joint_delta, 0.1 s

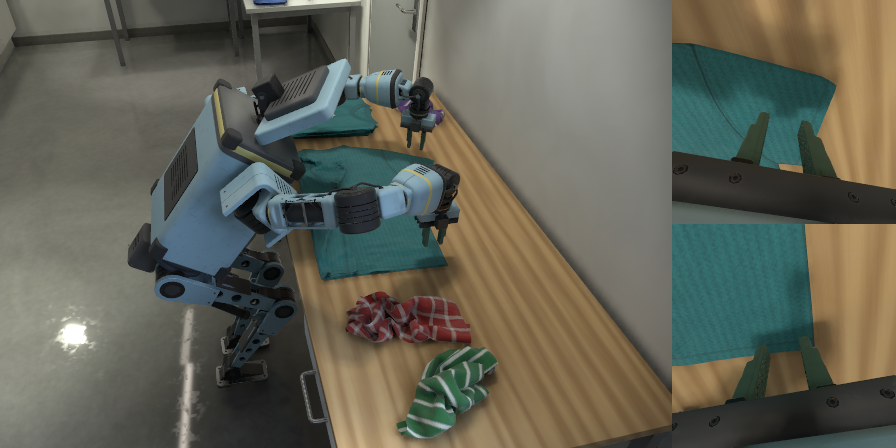R joints -15 134 47 92 116 -77 -57, 568 -336 853, 0 0 -100, 100 0 0, 34. L joints 136 13 -92 46 -84 96 -90, 690 148 861, 0 0 -100, 83 -56 0, 34. Torso joints 247. Base. Camera 21 -1419 1893, 18 75 -64, 97 -23 0

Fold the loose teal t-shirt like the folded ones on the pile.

R503500500505499499504500 L501506501510500499504500 B517483487
